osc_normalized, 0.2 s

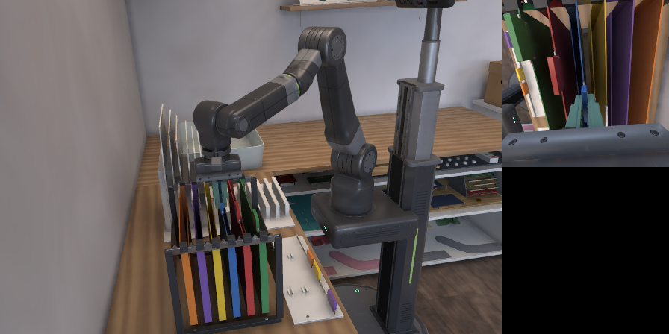R 533 272 276, 0 0 -100, 100 0 0, 7. Base. Camera 592 1194 766, -14 -91 -40, -98 17 -5

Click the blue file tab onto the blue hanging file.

[-0.001, 0.002, -0.006, 0.000, 0.000, 0.000, 0.61, 0.000, 0.000, 0.000]
